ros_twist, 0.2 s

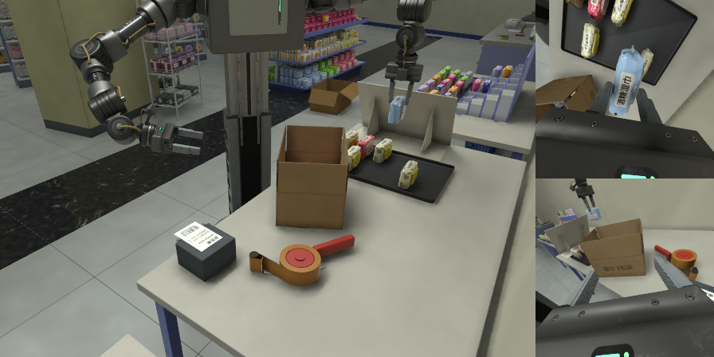R 524 -282 1047, 18 96 -21, 98 -18 0, 99. L 451 414 1096, 0 0 -100, 67 75 0, 44. Base. Camera 1537 -342 1494, -84 23 -49, 26 97 0

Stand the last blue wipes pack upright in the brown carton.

right_twist: {linear: {x: 0.000, y: 0.000, z: 0.000}, angular: {x: 0.00, y: 0.00, z: 0.00}}
right_gripper: {position: 0.099}
left_twist: {linear: {x: 0.035, y: -0.267, z: 0.066}, angular: {x: 0.03, y: -0.01, z: 0.39}}
left_gripper: {position: 0.035}
cmd_vel: {linear: {x: 0.000, y: 0.000}, angular: {z: 0.00}}
